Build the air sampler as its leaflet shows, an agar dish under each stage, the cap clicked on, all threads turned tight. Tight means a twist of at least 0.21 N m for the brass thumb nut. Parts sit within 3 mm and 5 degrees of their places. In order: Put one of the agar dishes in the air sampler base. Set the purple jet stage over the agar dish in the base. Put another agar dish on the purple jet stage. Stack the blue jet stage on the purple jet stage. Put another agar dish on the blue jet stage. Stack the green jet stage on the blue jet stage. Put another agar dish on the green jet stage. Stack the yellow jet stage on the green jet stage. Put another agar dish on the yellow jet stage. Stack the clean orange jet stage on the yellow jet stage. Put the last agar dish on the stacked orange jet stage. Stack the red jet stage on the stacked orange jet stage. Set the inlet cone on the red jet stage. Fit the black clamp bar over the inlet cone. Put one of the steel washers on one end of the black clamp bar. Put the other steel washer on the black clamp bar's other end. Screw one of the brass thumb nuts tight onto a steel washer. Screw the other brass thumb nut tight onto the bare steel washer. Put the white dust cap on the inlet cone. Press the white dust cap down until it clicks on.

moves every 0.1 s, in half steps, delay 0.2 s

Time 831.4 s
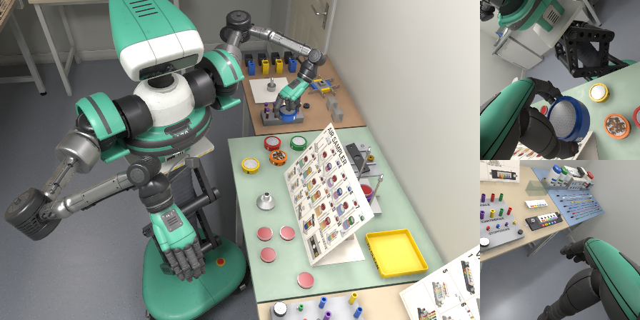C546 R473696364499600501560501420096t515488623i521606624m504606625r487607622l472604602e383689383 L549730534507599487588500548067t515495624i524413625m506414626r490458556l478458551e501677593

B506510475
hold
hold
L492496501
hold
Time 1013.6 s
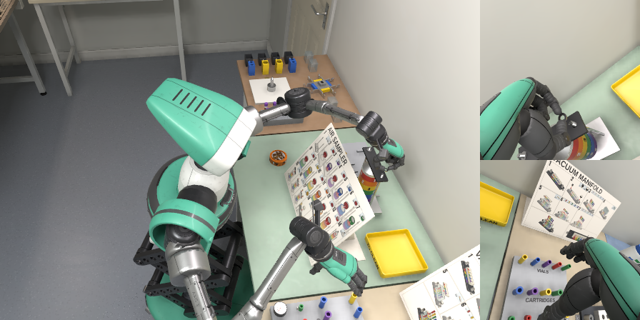C546 R567736370499600500597501475096t515488623i521606624m504606625r487607622l472604602e491731326 L627739470500600500400500491004t518467607i518442608m507455564r490458558l478459552e558721535

L498510500
L498506500
L500506500
hold
hold
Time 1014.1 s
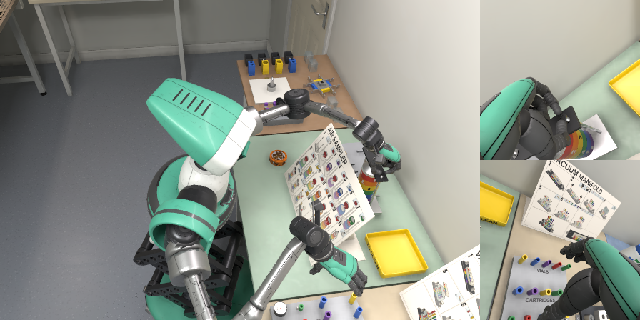C546 R567736370499600500597501475096t515488623i521606624m504606625r487607622l472604602e491731326 L626744470500600500400500491004t518467607i518442608m507455564r490458558l478459552e557723536

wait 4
L498498500
Le497492505
hold
hold
L500506500
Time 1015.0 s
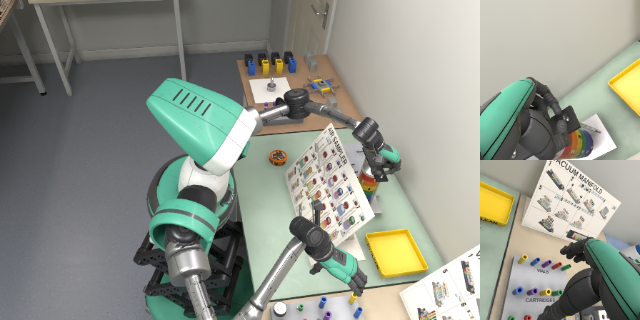C546 R567736370499600500597501475096t515488623i521606624m504606625r487607622l472604602e491731326 L626744470500600500400500491004t518467607i518442608m507455564r490458558l478459552e557723536

L500510500
L500512500
L500512500
L498510500
L498506500
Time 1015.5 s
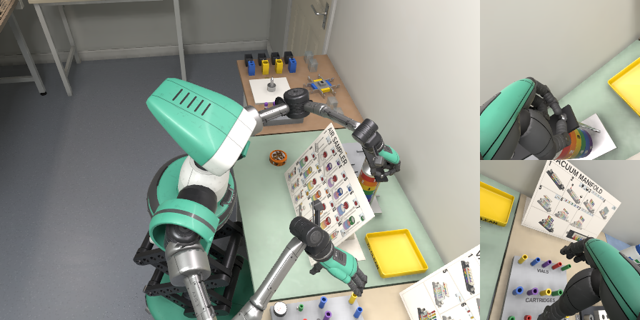C546 R567736370499600500597501475096t515488623i521606624m504606625r487607622l472604602e491731326 L626746470500600500400500491004t518467607i518442608m507455564r490458558l478459552e557723537

hold
hold
L500500500t499497499i501504498
Lt500499499i501502499
Lt500501500i500499500
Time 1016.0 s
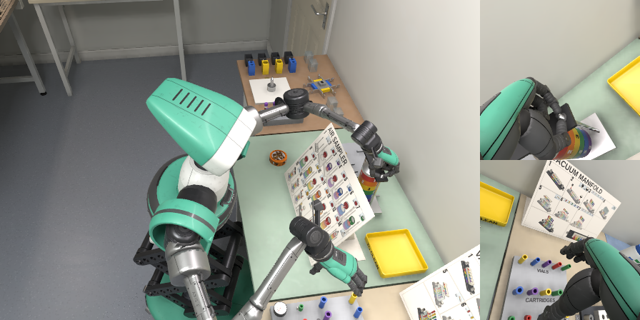C546 R567736370499600500597501475096t515488623i521606624m504606625r487607622l472604602e491731326 L626748470500600500400500491004t518467607i518442608m507455564r490458558l478459552e557724537

Lt500502500i499498500
Lt500503500i499497500
Lt500503500i499497500
Lt500505500i499492500m500500502r500501501l500500501
Lt500503500i499492500m500501505r500500503l501502503
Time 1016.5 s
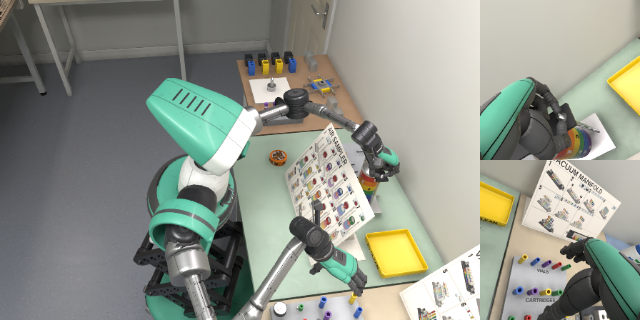C546 R567736370499600500597501475096t515488623i521606624m504606625r487607622l472604602e491731326 L626748470500600500400500491006t517469607i518441608m507455564r490458558l478459552e557724537

Lm500500506r500500504
Lm500500506r500500504l500501504
L500496500m500501505r500500503l500500503
L500482502l500500503
L501462504i500501500r500500502
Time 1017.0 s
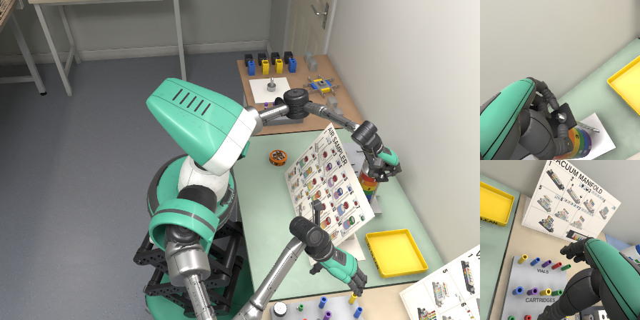C546 R567736370499600500597501475096t515488623i521606624m504606625r487607622l472604602e491731326 L626748470500600500400500491014t517473607i517432608m507456571r490458562l479461556e557724537

L504444514500496500500l500500502
L508436525500494500500r500501501
L512446541500492500500r500501501
L515462550500490500500
L515478546500490500500r500501501
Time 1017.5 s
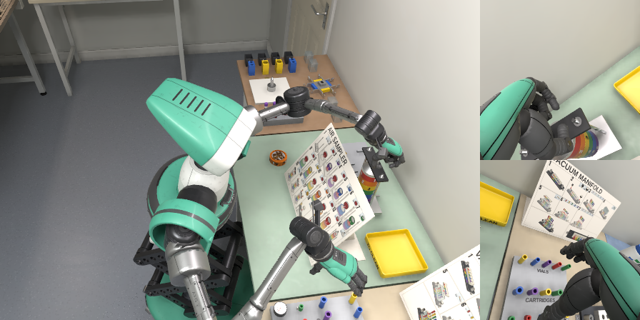C546 R567736370499600500597501475096t515488623i521606624m504606625r487607622l472604602e491731326 L627737473500600500401500489014t517473607i517433608m507457574r490458565l478461559e557720536

L511490537500492500500
L505498521
L501500506500498500500
hold
hold
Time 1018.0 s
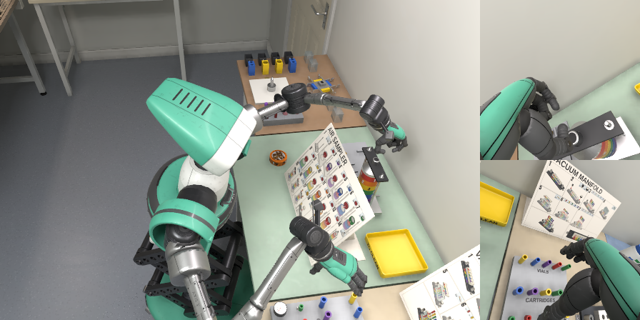C546 R567736370499600500597501475096t515488623i521606624m504606625r487607622l472604602e491731326 L630731483500600500402500482013t517473607i517433608m507457574r490460566l478461560e555719538

hold
Lt500502504i500496506m499500505
Lt500512513i500484515m498495523
Lt499527517i504471517m498472544
Lt498534511i505470509m501448543
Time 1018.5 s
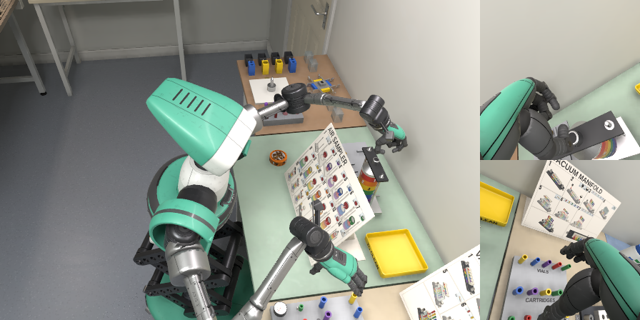C546 R567736370499600500597501475096t515488623i521606624m504606625r487607622l472604602e491731326 L630732483500600500402500481016t517475610i517430612m506457578r490460566l478461560e555719538

Lt498526502i504481500m502448525
Lt499513498i503492498m501464506
Lm500483500
hold
hold
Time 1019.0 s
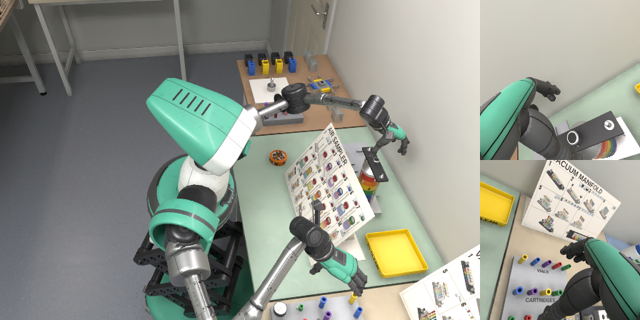C546 R567736370499600500597501475096t515488623i521606624m504606625r487607622l472604602e491731326 L630732483500600500402500482096t515511623i523395624m507398626r490460566l478461560e555719538

hold
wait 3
L505488518500496500500t500494502i500504501m500502500
L511478537500492500500t500487502i500511502m500507500e491486509
L516476558500488500500t500484501i500515501m500512500
L523482577500484500500i500512500m500512500
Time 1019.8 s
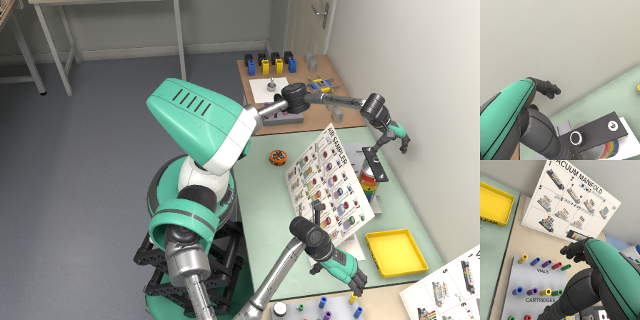C546 R567737370499600500597501475096t515488623i521606624m504606625r487607622l472604602e491731326 L631730486500600500402500480096t515509624i523397625m506395625r490460566l478461560e555718539

L527490591500480500500t499491500i501510500m500512500
L530492599502480500500t499489500i501511500m500512500
L531496601502480500500t500486500i500511500m500512500
L531496601500478498500i500510500m500512500
L531498601500478498500t500497500m500505500e492494511
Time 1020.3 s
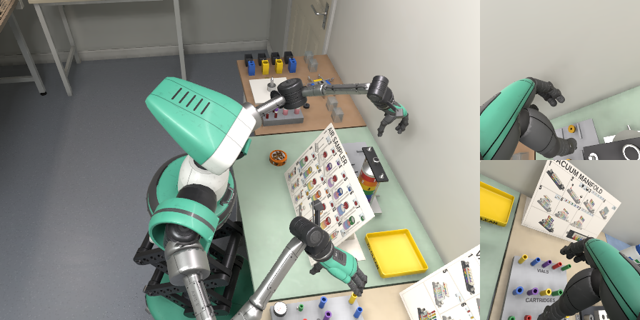C546 R567737370499600500597501475096t515488623i521606624m504606625r487607622l472604602e490731326 L637727508499600500407499464057t515489625i524418626m506415626r490460566l478461560e552717543

L528502599502478500500t500498500m500505500e493492507
L524522585502482500500t500498499i500503499m500502499l500500499
L519546564500486498500t500499500i500500499m500502500l501500500
L511576535i500499500m500501500
L502596512
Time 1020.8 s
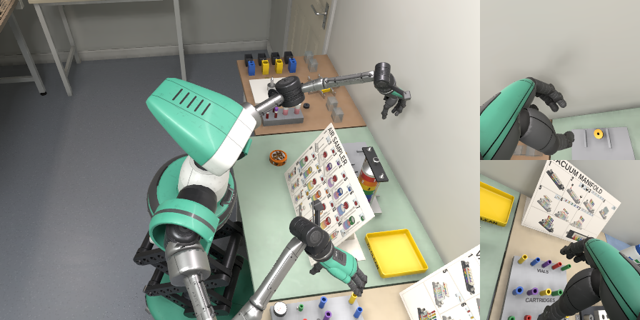C546 R567736370499600500597501475096t515488623i521606624m504606625r487607622l472604602e491731326 L644730533499600500415499447040t515480624i524427625m506425625r490460566l478461559e550716545

L498604500502500500500
L498604498
L500606498e486526516
L498604498498500500500
L498594500
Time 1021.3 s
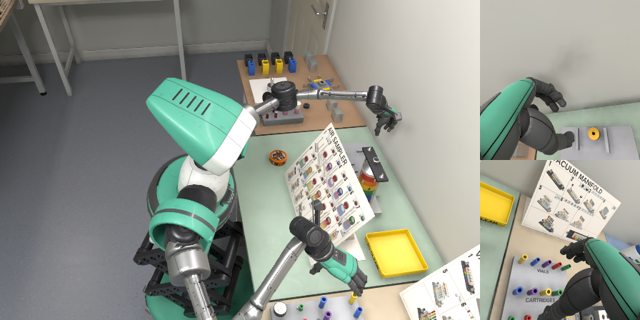C546 R567736370499600500597501475096t515488623i521606624m504606625r487607622l472604602e491731326 L645753536500600501416500446041t515481625i524425625m506425625r490460566l479461560e546726551

L498584500
L500566500
L500546500
L498522500
L498506500
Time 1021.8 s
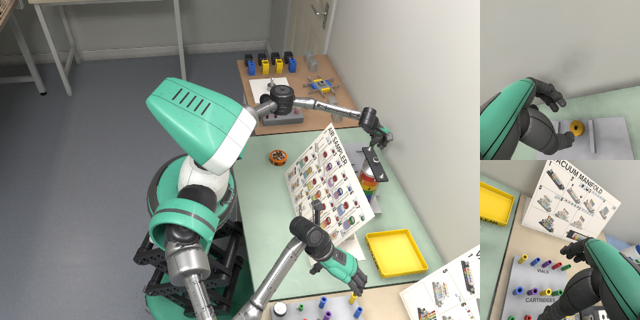C546 R567736370499600500597501475096t515488623i521606624m504606625r487607622l472604602e491731326 L645779536500600500416500446041t515481625i524425625m506425625r490460566l479461560e544732553

hold
hold
L496512501
L490526503
L490532503
L494532503
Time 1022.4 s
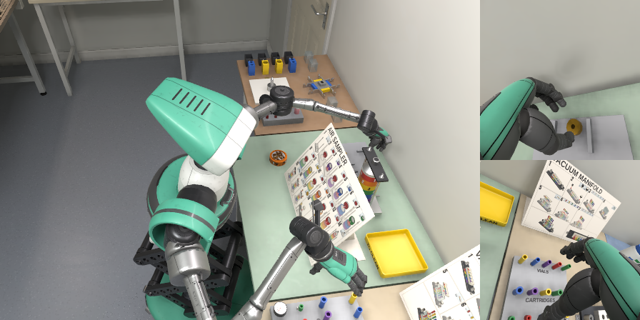C546 R567736370499600500597501475096t515488623i521606624m504606625r487607622l472604602e491731326 L645781536500600500416500446041t515481625i524425625m506425625r490460566l479461560e544733554

L498528500
L500524500
L500518500
L500514500
L498508500
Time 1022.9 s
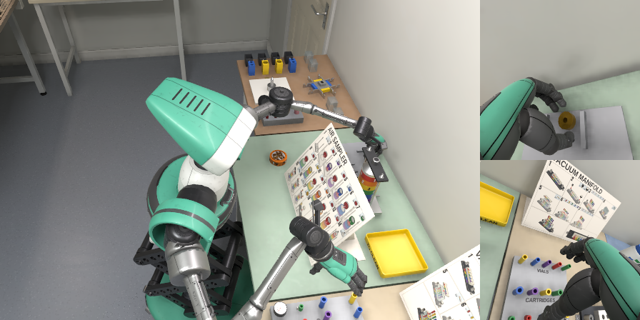C546 R567736370499600500597501475096t515488623i521606624m504606625r487607622l472604602e491731326 L644789537500600500416500446041t515481625i524425625m506425625r490460566l479461560e543736554

hold
L500500500
hold
Lt500497500i500503500m500503500
Lt500494500i500505500m500505500
Li500505500m500505500
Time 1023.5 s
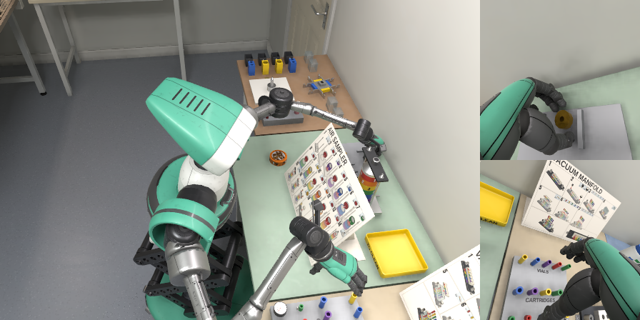C546 R567736370499600500597501475096t515488623i521606624m504606625r487607622l472604602e491731326 L644792537500600500416500446041t515481625i524425625m506425625r490460566l479461560e543736554

Lt500495500i500505500m500505500
Lt500495500i500505500m500505500
Lt500495500i500505500m500505500
Lt500500499i500506500m500505500
Lt500498499i499502499m500501499
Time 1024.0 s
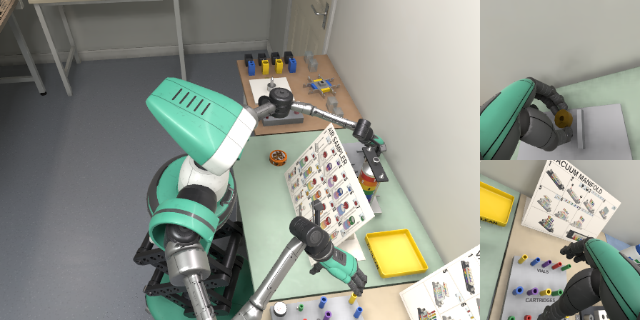C546 R567736370499600500597501475096t515488623i521606624m504606625r487607622l472604602e491731326 L644792537500600500416500446026t515474625i524433626m506433625r490460566l479461560e543736554

Lt501490498i499503499m500502499r500500499l500500499
Lt502482496i499505498m500504498r500500497l500500497
L498496500t502481495i499508498m500507498
L498478500t501483495i499509497m500508497r500500497l501500497
L500456500t501483495i498510497m500509497r500500497l501499497e502484502
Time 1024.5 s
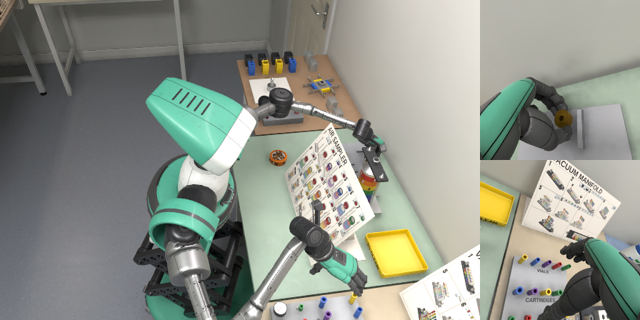C546 R567736370499600500597501475096t515488623i521606624m504606625r487607622l472604602e491731326 L644792537500600500416500446023t515472624i524434626m506435625r490460565l479461558e543736554

L500434498e502476502
L497418496500498500500r500500497l500500498
L495406493m500508497l500500498
L492402489500496500500r499499497l500500498
L490400483502494500500
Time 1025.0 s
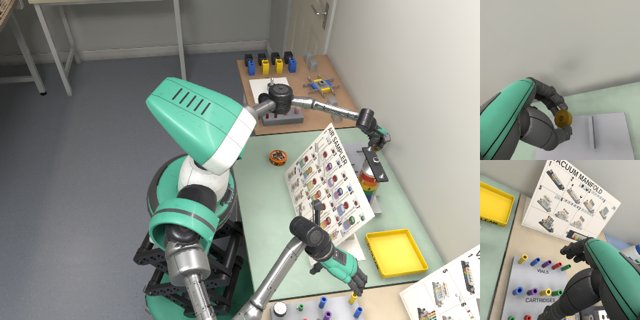C546 R567736370499600500597501475096t515488623i521606624m504606625r487607622l472604602e491731326 L643776536500600500417500445022t515471624i524434625m506435625r491460560l479461554e543732555

L487400478502492502500
L482402472500490502500r500499499l500499499
L477408465500488500500e514468484
L469416454500484500500
L462424443500480500500r500499499l500499499
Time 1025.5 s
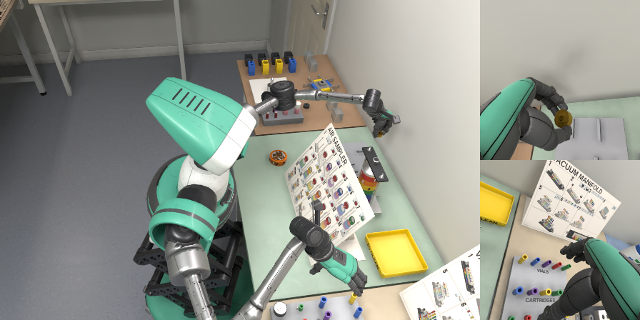C546 R567736370499600500597501475096t515488623i521606624m504606625r487607622l472604602e491731326 L640752531500600500420500440022t515471624i524434625m506435625r490459557l479460552e545726552

L454440434500478500500
L451456428500476502500
L451474428500476502500e518480471
L456490436500478500500e513466476
L469510454500484502500e501468490
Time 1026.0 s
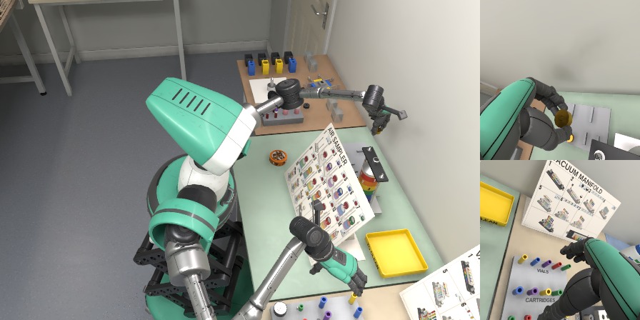C546 R567736370499600500597501475096t515488623i521606624m504606625r487607622l472604602e491731326 L628733514500600500434500425022t515471624i524434625m506435625r490458556l478458551e550719546

L480520475500490502500e501484494
L490516489e502498498
hold
hold
hold
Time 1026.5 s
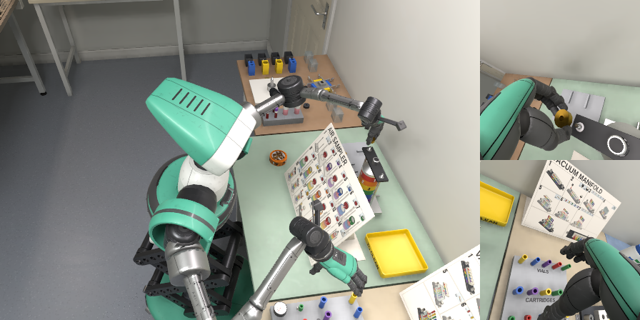C546 R567736370499600500597501475096t515488623i521606624m504606625r487607622l472604602e491731326 L622736505500600501442501418022t515471624i524434625m506435625r490458556l478458551e552714543

L498500488
L499504478e507496489
L499508480e503488492
R500500500 L500506488e501492496
L499504496e498492500
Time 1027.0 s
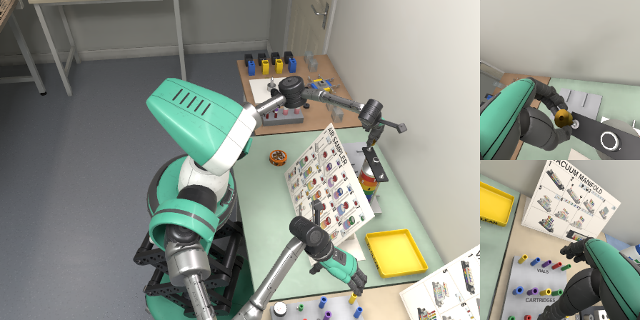C546 R567736370499600500597501475096t515488623i521606624m504606625r487607622l472604602e491731326 L622737502500600500442500418022t515471624i524434625m506435625r490458556l478458551e552714542

L498508500e498494502
L500506502e498494502
L498512500e498498502
Le500496502
hold
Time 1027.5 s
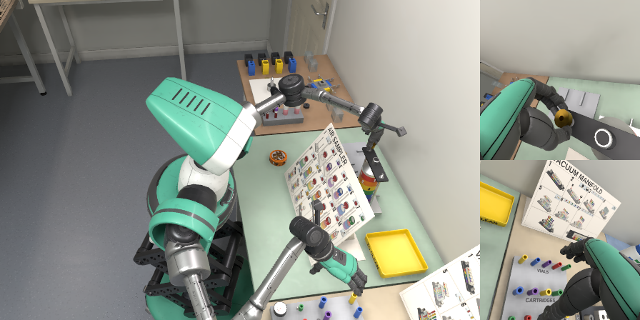C546 R567737370499600500597501475096t515488623i521606624m504606625r487607622l472604602e491731326 L622739501500600500442500418022t515471624i524434625m506435625r490458556l478458551e552712542

hold
L500498500
hold
L500502500
L500506500
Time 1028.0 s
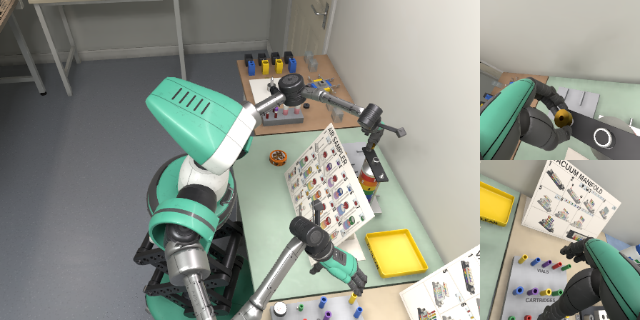C546 R567736370499600500597501475096t515488623i521606624m504606625r487607622l472604602e490731326 L622739501500600500442500418022t515471624i524434625m506435625r490458556l478458551e552712542

L500508500
L500508498500504500500
L498504498500528500500
L498500500498556500500
L498500500498580500500
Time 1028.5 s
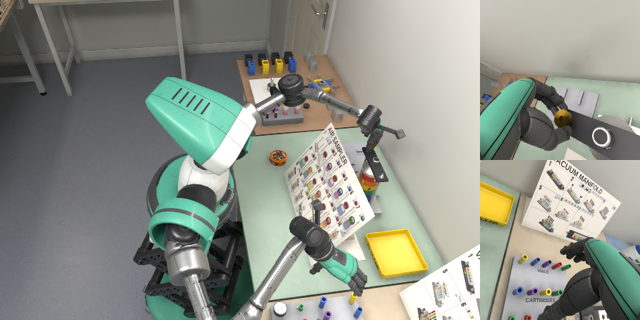C546 R567736370499600500597501475096t515488623i521606624m504606625r487607622l472604602e490731326 L622741501500600500440500420022t515471624i523434625m506435625r490458556l478458551e552712542

L498500498500596500500e450516562
L496500499500602500500
L496500499498602502500
L498500500498602502500t501484495i499509498m500510496r500499499
L498500500498604500500
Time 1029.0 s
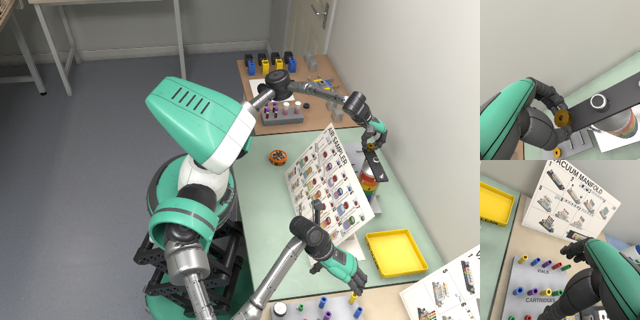C546 R567736371499600500597501475096t515488623i521606624m504606625r487607622l472604602e490731326 L622741502500600501401500489022t515471624i524434625m506434625r490458556l478458551e541716556

L498498500498604500500
L498498500498602502500
L498498500498602502500e531496475
L498498500498604500500
L500496500498604500500
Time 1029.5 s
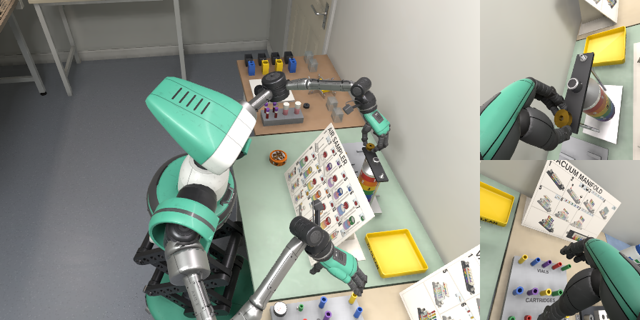C546 R567736370499600500597501475096t515488623i521606624m504606625r487607622l472604602e490731326 L622741502499600501433499575022t515471624i524434626m506435625r490457555l478458551e538720559

L500496502498600500500
L500496502500588500500
L498496500500572500500
L498496500500542500500
hold
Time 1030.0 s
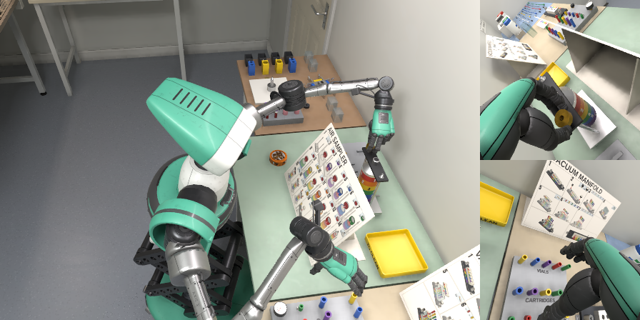C546 R567736370499600500597501475096t515488623i521606624m504606625r487607622l472604602e491731326 L623741502500600500516500599022t515471624i524434626m506435625r490457555l478458551e552719543

L498496502502502500500
hold
hold
L498496500500492498500t500488497i499507498m500507497e494496513
L496496501500480498500t500496499i500502499m500502499e486496528
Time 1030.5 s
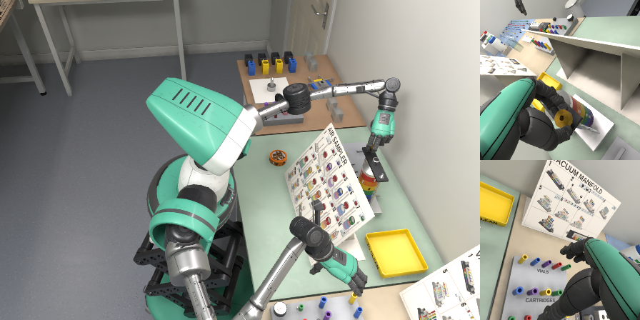C546 R567736370499600500597501475096t515488623i521606624m504606625r487607622l472604602e491731326 L623741502499600500528500596022t515471624i524434626m506435625r490457555l478458551e556718537

L496496501500452500500t500501500i500499500m500499500
L498498500502426500500t501501500i500498500m500499500
L496498501502406500500t501501500i500498500m500499500
L496500499500394498500t501502500i500498500m500498500
L498502498500390498500t500504500i500496500m500496500r500501501l500501501e440500559
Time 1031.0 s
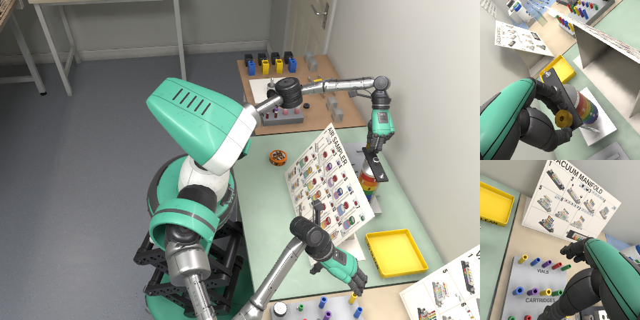C546 R567736370499600500597501475096t515488623i521606624m504606625r487607622l472604602e491731326 L622741502500600501486499599027t515474624i524432626m506433626r490457555l478458551e550719547

L498502498500390498500r500501502
L498500498500390498500r500501505l500501504
L499500496500390498500r500501504
L500498498500390498500r500501507l501501506
L502498498500390500500e532480471
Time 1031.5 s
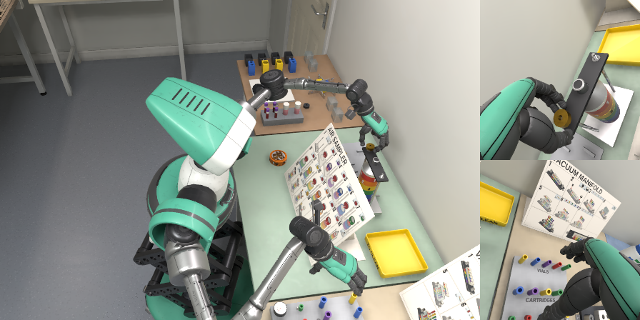C546 R567736370499600500597501475096t515488623i521606624m504606625r487607622l472604602e491731326 L622741502499600501409499541034t515477624i524428626m506428626r490458559l478460553e536719560

L502500498502390500500r500501504l501501504
Re498498498 L502500498502390500500e554470440
L502500500502388500500
L502498500502390502500e553468420
L500500498502404502500e542458423
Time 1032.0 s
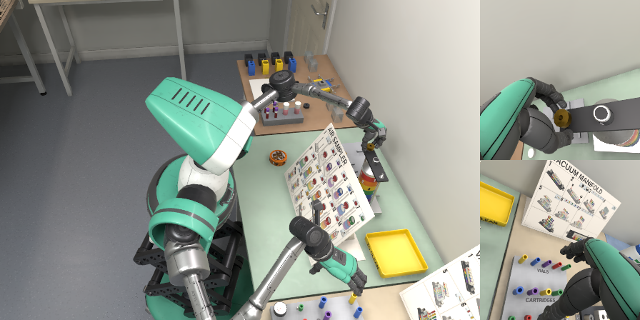C546 R567737370499600500597501475096t515488623i521606624m504606625r487607622l472604602e490731326 L622741501500600499418500443035t515478624i524428626m506428626r491460565l479461559e545714552

L500498500502424502500e527452434
L498498502502456502500
L498498500502484500500
hold
hold
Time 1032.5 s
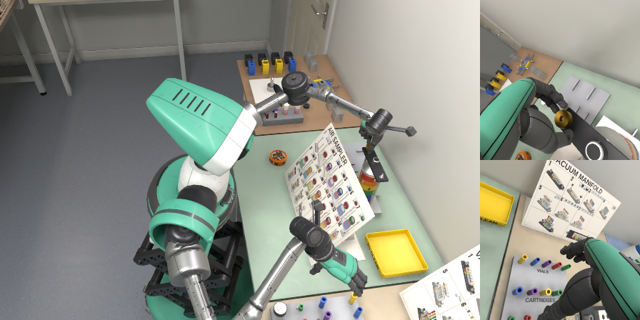C546 R567736370499600500597501475096t515488623i521606624m504606625r487607622l472604602e491731326 L622741501500600500470500404035t515478624i524428626m506428626r491460565l479461559e554705535

Lt500497500i499504500m500504500
Lt500495500i499506500m500506500
Lt500495500i500506500m500506500
Lt500495500i500506500m500503500
Lt500495500i500501499m500500499
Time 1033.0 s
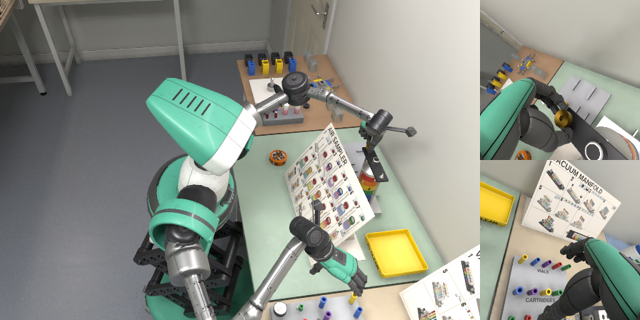C546 R567736370499600500597501475096t515488623i521606624m504606625r487607622l472604602e491731326 L622741501500600500471500404029t515475624i523432626m506431626r491460565l479461559e554705535

Lt501494498i499504498m500504498
Lt501489497i499507498m500507497r500500498l500500498
Lt501489497m500508498r500500497l501500497
L500498500500504500500e494490503
L498498500500532500500r500500497l501499497e477480525
L498500500498562500500r500500497
L498500500498590502500l500500498
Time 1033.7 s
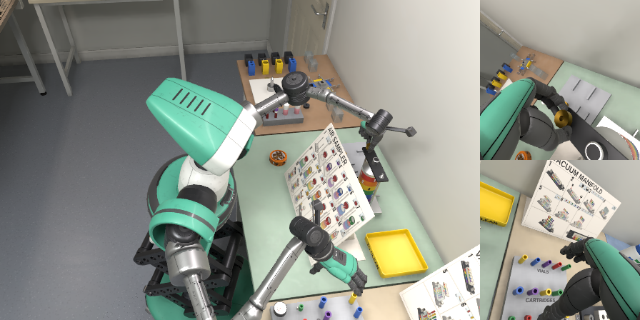C546 R567736370499600500597501475096t515488623i521606624m504606625r487607622l472604602e490731326 L622741501500600500469500405023t515472624i524434625m506434625r491460563l479461557e554705535

L498500500498606502500t500488497i499507498r499500497l500500498
L496500499498614500500t500486496i499508498m500507497l500500498
L496500499498614500500t501485496i499509498m500508497r500499498l500499498
L496500499498614500500t501484495r500499498e453532551
L496500501498614500500i498509497m499509496l500499499
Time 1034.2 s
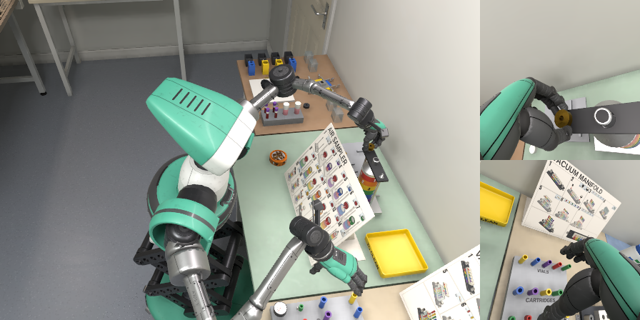C546 R567736370499600500597501475096t515488623i521606624m504606625r487607622l472604602e490731326 L622741501499600500409499458023t515472624i524434626m506434626r490460559l479460553e542709552

L498500500498614500500r500499499l500499499
L498500500498610500500
L498500500496608503500
L500498502498610502500m501509498r499499499l500499499e538494466
L500498502498612500500
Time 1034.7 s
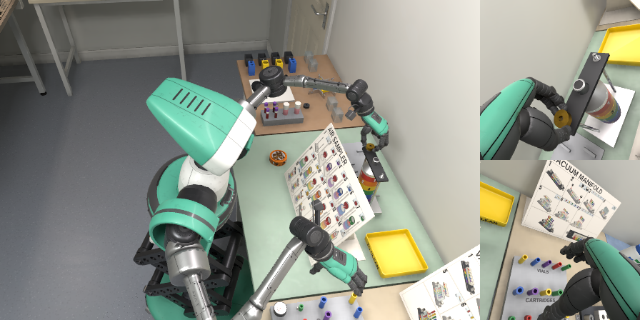C546 R567736370499600500597501475096t515488623i521606624m504606625r487607622l472604602e490731326 L622741502500600501418499558022t514471624i524434625m505434625r490459557l478459551e536716560

L500498500498612500500
L500498500498602500500
L500498500498586500500e559484417
L500498500500554500500
hold
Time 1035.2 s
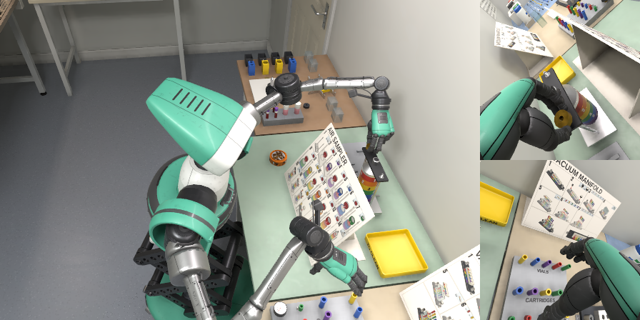C546 R567736370499600500597501475096t515488623i521606624m504606625r487607622l472604602e490731326 L622741502500600500496500600022t515471624i524435625m506434626r490458556l478458551e550715545

L498498500502504500500
hold
Lt501486496i499507498m499507497r500499500
L498498500500494500500t500494499i500503500m500503499
L498498500500484500500t500501500i500499500m500499500r500501500
